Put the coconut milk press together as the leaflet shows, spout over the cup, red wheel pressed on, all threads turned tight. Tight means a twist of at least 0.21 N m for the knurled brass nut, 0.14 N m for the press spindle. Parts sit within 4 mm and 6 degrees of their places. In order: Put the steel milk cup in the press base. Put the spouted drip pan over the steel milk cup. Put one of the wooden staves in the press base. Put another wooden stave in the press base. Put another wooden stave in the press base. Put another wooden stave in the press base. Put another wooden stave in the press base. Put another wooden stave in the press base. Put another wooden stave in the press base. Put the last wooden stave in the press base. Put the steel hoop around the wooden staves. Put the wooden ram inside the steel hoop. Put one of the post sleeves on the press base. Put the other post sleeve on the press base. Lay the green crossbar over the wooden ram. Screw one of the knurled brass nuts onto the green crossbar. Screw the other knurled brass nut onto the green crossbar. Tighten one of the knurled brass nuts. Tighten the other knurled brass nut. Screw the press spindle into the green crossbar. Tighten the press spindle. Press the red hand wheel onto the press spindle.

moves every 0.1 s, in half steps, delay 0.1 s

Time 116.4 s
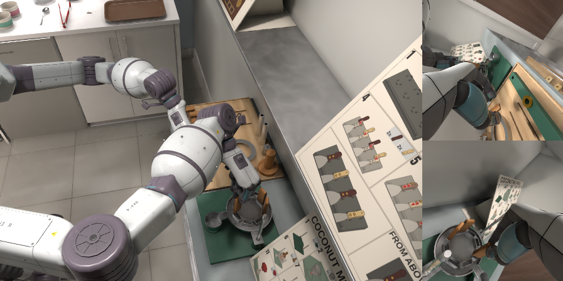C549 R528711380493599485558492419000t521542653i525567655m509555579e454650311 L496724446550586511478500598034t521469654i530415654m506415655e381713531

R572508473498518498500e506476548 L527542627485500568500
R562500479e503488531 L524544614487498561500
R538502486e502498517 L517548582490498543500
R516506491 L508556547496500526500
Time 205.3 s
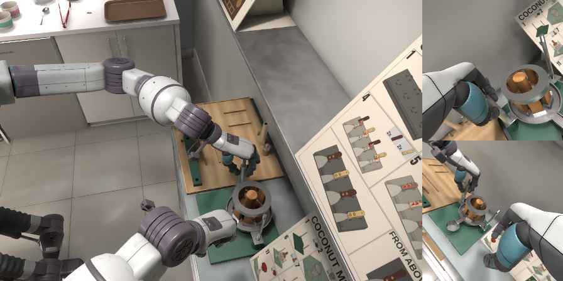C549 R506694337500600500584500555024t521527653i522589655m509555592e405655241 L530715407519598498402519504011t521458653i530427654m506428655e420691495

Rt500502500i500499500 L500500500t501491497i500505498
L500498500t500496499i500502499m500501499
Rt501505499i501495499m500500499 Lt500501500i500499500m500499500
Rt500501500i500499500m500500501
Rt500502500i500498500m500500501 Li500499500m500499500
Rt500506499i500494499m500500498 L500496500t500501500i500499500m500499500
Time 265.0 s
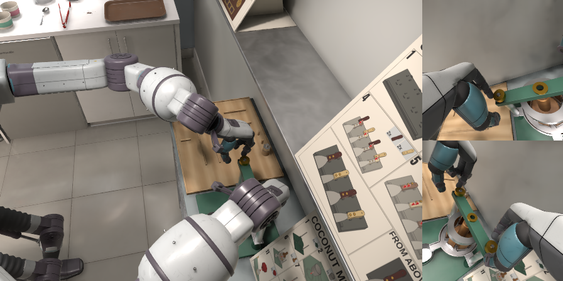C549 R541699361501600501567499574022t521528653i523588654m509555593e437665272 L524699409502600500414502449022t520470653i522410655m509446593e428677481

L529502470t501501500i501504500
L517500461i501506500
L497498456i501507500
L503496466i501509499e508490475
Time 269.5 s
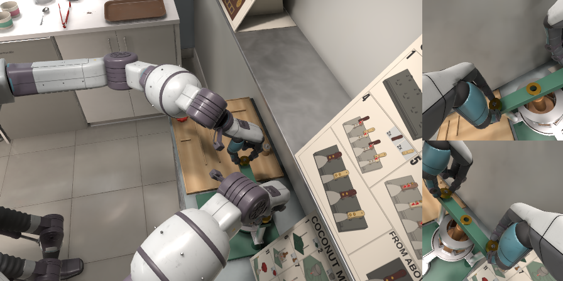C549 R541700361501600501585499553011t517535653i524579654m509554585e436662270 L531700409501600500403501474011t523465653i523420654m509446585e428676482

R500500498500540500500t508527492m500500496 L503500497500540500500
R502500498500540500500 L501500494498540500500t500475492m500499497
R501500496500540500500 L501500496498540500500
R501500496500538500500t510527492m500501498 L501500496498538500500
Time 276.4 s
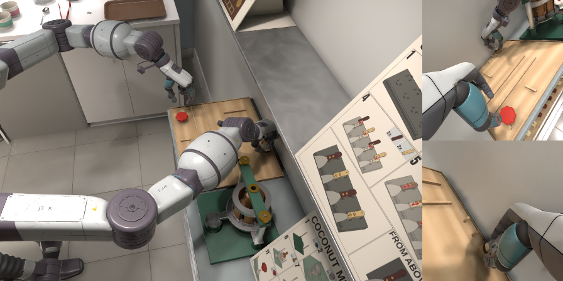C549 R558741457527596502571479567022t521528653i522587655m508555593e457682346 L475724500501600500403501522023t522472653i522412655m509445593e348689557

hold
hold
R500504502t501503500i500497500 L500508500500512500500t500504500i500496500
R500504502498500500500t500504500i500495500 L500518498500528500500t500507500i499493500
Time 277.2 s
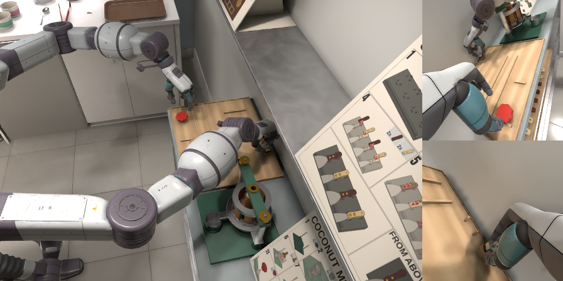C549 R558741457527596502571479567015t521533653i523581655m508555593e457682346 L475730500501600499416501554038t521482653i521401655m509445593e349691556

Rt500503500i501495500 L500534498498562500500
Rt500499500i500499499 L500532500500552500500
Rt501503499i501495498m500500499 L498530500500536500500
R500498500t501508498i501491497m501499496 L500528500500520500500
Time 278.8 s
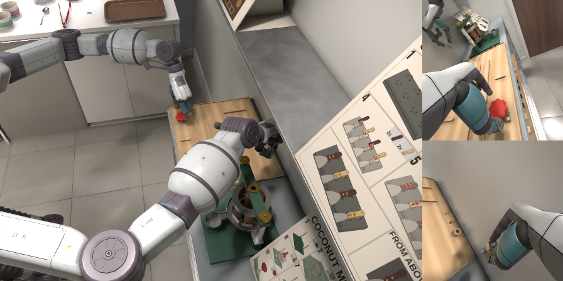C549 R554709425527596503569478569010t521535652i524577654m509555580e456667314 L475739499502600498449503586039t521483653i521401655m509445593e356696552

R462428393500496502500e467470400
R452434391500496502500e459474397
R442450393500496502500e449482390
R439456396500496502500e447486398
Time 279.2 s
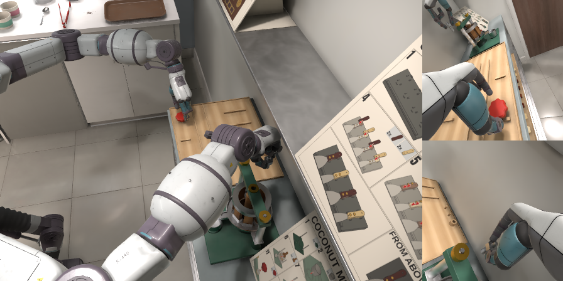C549 R546695403527596503567479571011t521535652i524577654m509555578e449661293 L475740499502600498449503586039t521483653i521401655m509445593e356697552

R446464410500496502500e450488413
R456478429e456494431
R473496457
R486510479
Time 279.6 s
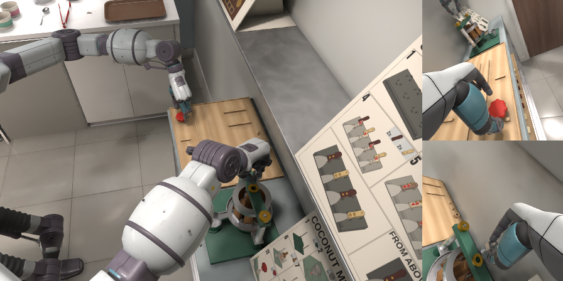C549 R536688386528596504565478572011t521535652i524577654m509555578e439659275 L475739499502600498449503586040t521483653i521401655m509445593e356697552

hold
R500506500
hold
hold
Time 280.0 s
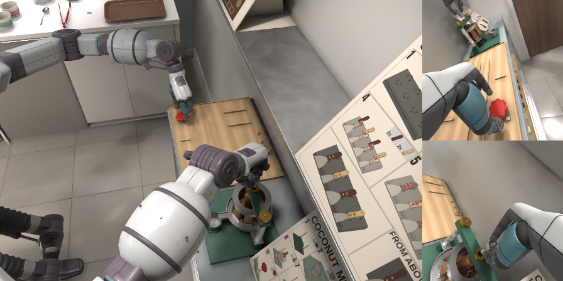C549 R535690385527596504566479573011t521535652i524577654m509555578e437660272 L475740499502600498449502586039t521483653i521401655m509445593e356696552

hold
hold
R502500500500500502500
R502500500497500503500
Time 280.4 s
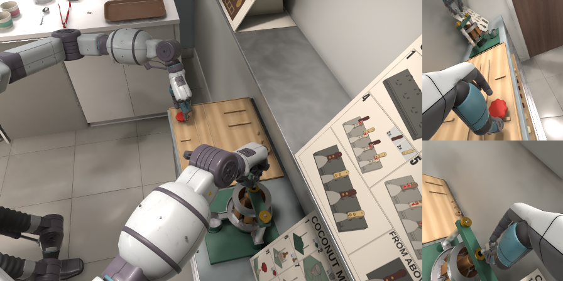C549 R535690385527596504566479573011t521535652i524577654m509555578e437660272 L475739499502600498449502586039t521483653i521401655m509445593e356696552

R502502500497500503500t502510498
R500506500
R500510500
R500510500
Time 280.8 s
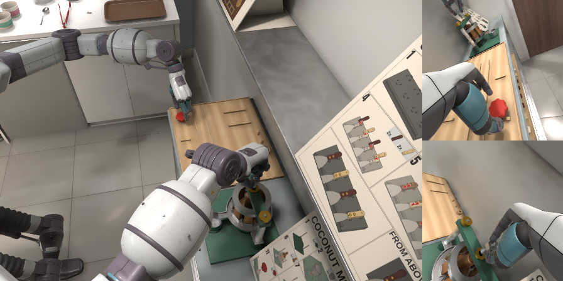C549 R535691385525597502566481573011t522535653i524577654m509555578e438659274 L475739499502600498449502586039t521483653i521401655m509445593e356696552

R500510500
R500512500
R500512500
R500512500
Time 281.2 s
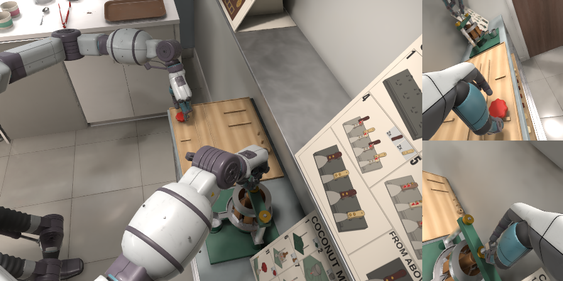C549 R536694385525597502566481573011t522535653i524577654m509555578e438661273 L475739499502600498449502586039t521483653i521401655m509445593e356696552

R500512500
R500512500
R500512500
R500510500
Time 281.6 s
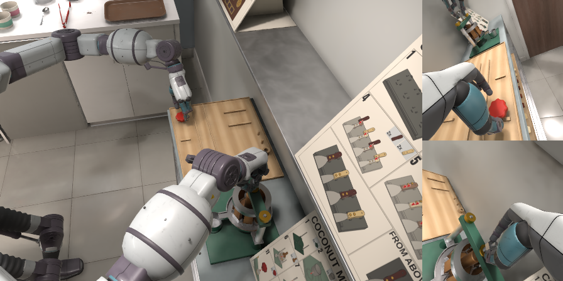C549 R536696385525597502566481573011t522535653i524577654m509555578e438662273 L475739499502600498449502586039t521483653i521401655m509445593e356696552

hold
R500500500
hold
hold
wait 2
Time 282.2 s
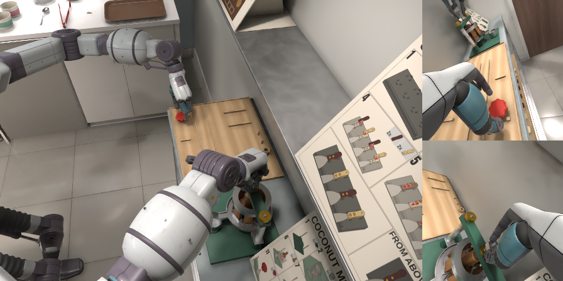C549 R536697385525597502566481573011t522535653i523577655m509555578e438662273 L475739499502600498449502586039t521483653i521401655m509445593e356696552

hold
R500498500t501506499i501495499
Rt500501500i500499500
Rt500499500i500501500
hold
Rt500499500i500501500
R500500500500500502500t500499500
R504500501499498514500t500496500i499504500
R506502499498498526500t500495500i499507500m500499506
R508502500499498534500t500497500m500499507
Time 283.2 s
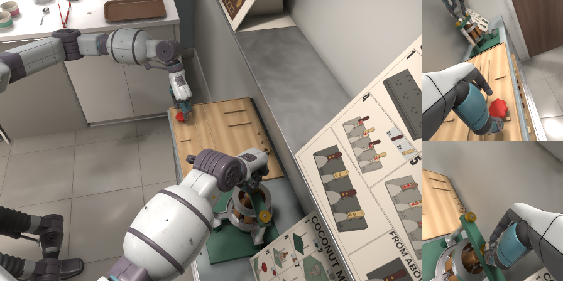C549 R535697385522598502566484573015t521532653i523580655m509555578e438662274 L475739499502600498449502586039t521483653i521401655m509445593e356696552

R511504498499498533500m500501509
R522500484500498520500t500501500m500500508
R532500476m500500506
R535500500500500502500m500499504
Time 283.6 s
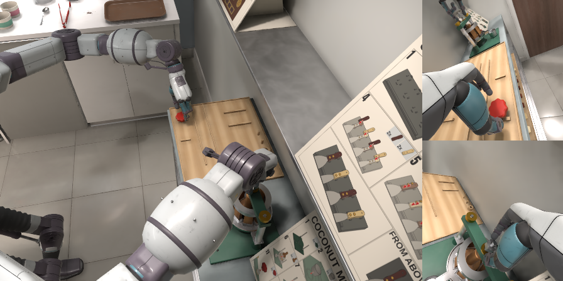C549 R537697384501600501567498574021t521529653i522586655m509555588e443661282 L475740500502600498449502586039t521483653i521401655m509445593e356696552

R528500531e523492542
R505500534e510490521
R480500514
R465500509t504503500
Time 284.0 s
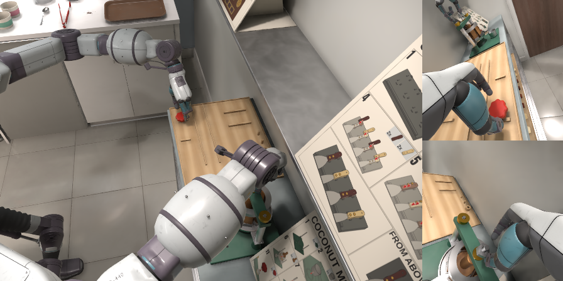C549 R542697386500600501567499574023t518527653i522586655m509554592e446660287 L475740499502600498449502586040t521483653i521401655m509445593e356696552

R465500519t507503501
R480500535t508504501
R491500539t508506500
R474502523t506509499
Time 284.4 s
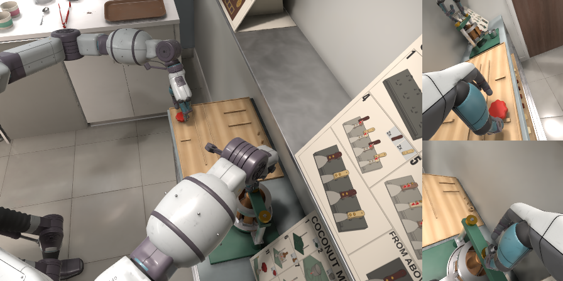C549 R537697388500600501567499574026t519524654i522586655m509554592e445660285 L475739499502600498449502586039t521483653i521401655m509445593e356696552

R454502494t502510499
R454500457t499504499e467498444
R473498439t497499500e467496446
R501498457t497497500
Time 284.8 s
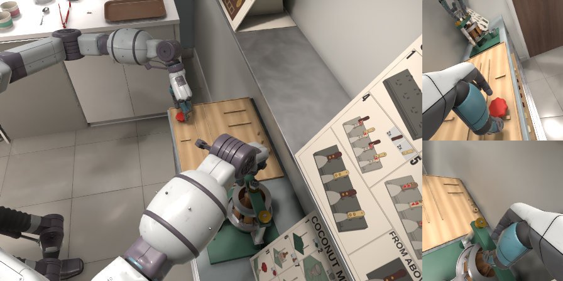C549 R530697389501600501567499574017t525533653i522586655m509554592e442660281 L475740500502600498449503586040t521483653i521401655m509445593e356696552

R523502489
R536502494
R535502479i499498499
R520502466t499500500
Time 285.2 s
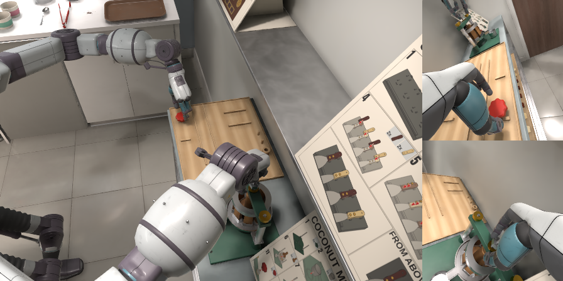C549 R532697384500600501566499575020t522530653i523588655m509554592e441660279 L475739500502600498449503586040t521483653i521401655m509445593e356696552

R508500463i499496499
R523500480
R545500508i501491499
R546502543e531494554
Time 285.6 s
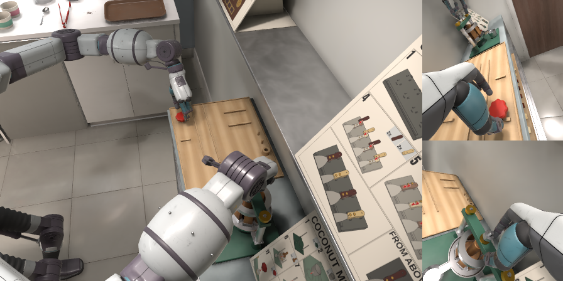C549 R536697378501600501567499574021t521530653i522588655m509554592e441661278 L475739499502600498449502586040t521483653i521401655m509445593e356696552

R530502560i500500501
R499500541i500502501
R475498513i500502500
R464498506
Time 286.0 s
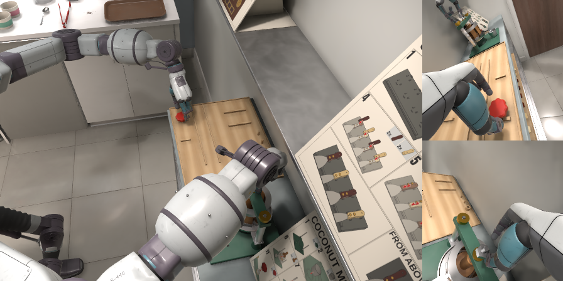C549 R543698387500600501567500575022t517527653i523586655m509554592e446660287 L475740500502600498449502586040t521483653i521401655m509445593e356696552

R467498519t507502500
R482500537t507503500
R491500541t507505499
R475502521t506509499
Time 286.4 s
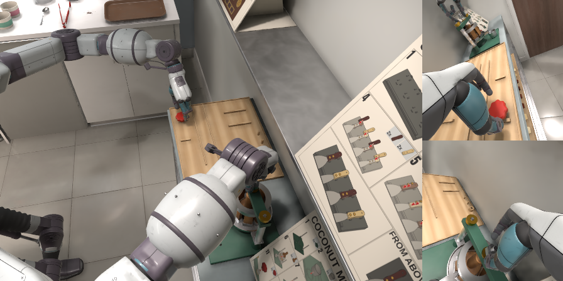C549 R537697388501600501567499574026t520524654i523586655m509554592e445660285 L475739499502600498449502586040t521483653i521401655m509445593e356696552

R455502492t502510499e481494465
R455500455t499504500e467494444
R472496441t497499500
R501498459t497497500
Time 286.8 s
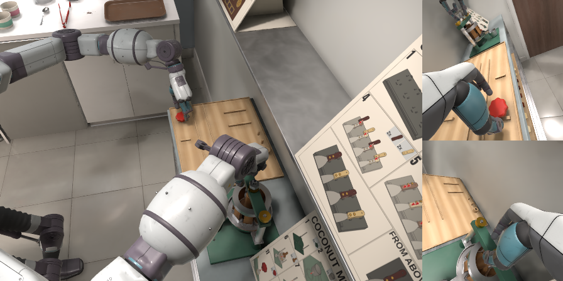C549 R530698387501600501567499574017t524533653i523586655m509554592e440660277 L475739500502600498449503586040t521483653i521401655m509445593e356696552

R523502489
R537504492i499498500
R535504479
R520502466
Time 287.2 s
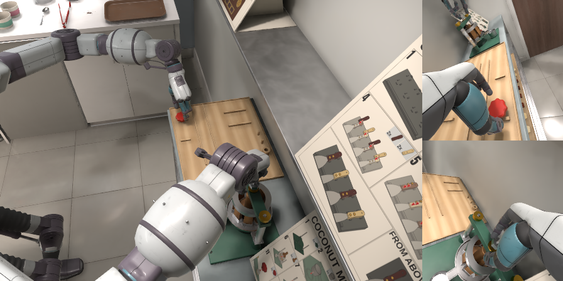C549 R532697384501600501566499575020t522530653i523588655m509554592e441660279 L475740500502600498449503586040t521483653i521401655m509445593e356696552

R508500463i499496499
R525500481
R545502508i500491499e521496535
R546502543i500496499
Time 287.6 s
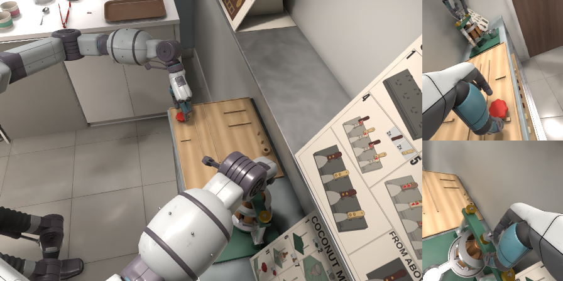C549 R537698378501600501567499574021t522530653i522588655m509554592e441661278 L475739499502600498449502586040t521483653i521401655m509445593e356696552

R528502559i499500500
R499502541i500502500
R477498511
R466498507t504504500
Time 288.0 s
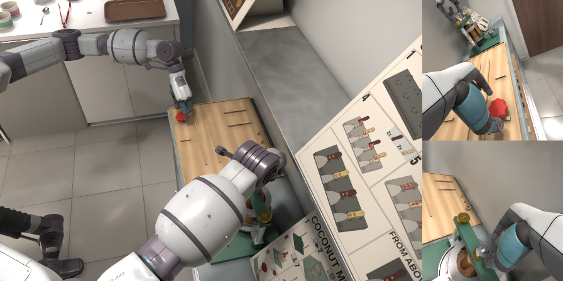C549 R543698387500600501567500574023t518526653i523585654m509554592e446660287 L475740500502600498449502586040t521483653i521401655m509445593e356696552

R467500521t506503500
R480500536t506504500
R489500541t507506500e507492514
R475502521t506509499e494492490
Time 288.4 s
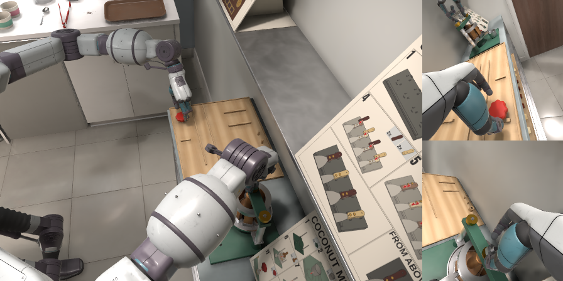C549 R537698388500600501567499574026t519523654i523586654m509554592e445661285 L475739499502600498449502586040t521483653i521401655m509445593e356696552

R455502492t503511499
R454498457t499504499
R472498441t497499500
R501498457t497497500
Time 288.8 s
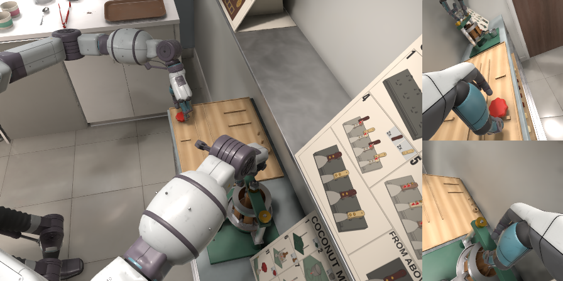C549 R530698389501600501567499574016t525533653i523586654m509554592e442660280 L475740500502600498449503586040t521483653i521401655m509445593e356696552

R523502487
R537504492i499498500
R535504479
R520502466
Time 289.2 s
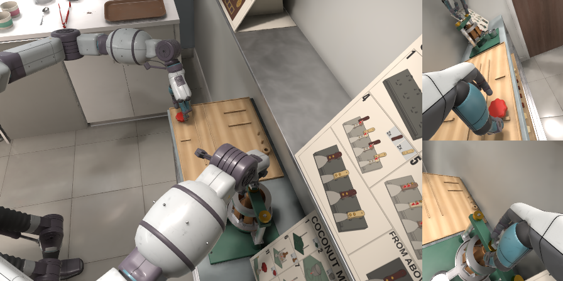C549 R532698384501600501566499575020t522530653i523588655m509554592e441661279 L475740500502600498449503586040t521483653i521401655m509445593e356696552

R508502463i499496499e491494486
R525500481
R544500504i500492499
R540502515i500496500
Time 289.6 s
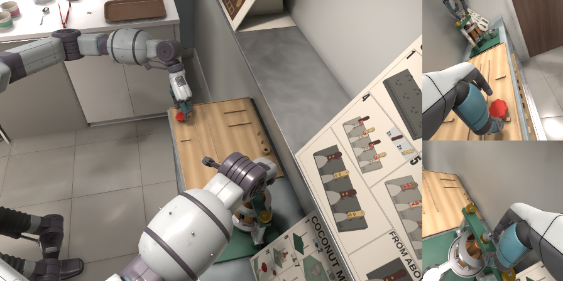C549 R537698378501600501567499574020t522530653i522588655m509554592e441660278 L475739499502600498449502586040t521483653i521401655m509445593e356696552

Ri500500501
Ri500501500
hold
hold
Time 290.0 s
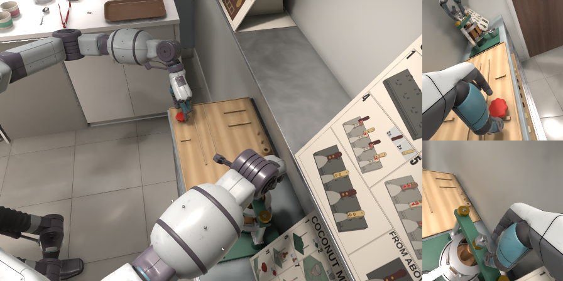C549 R542699380500600501567499574019t522530653i522586655m509554592e443661282 L475740500502600498449502586040t521483653i521401655m509445593e356696552

Ri500501500
R504502517
R511502541500502500500
R504502546
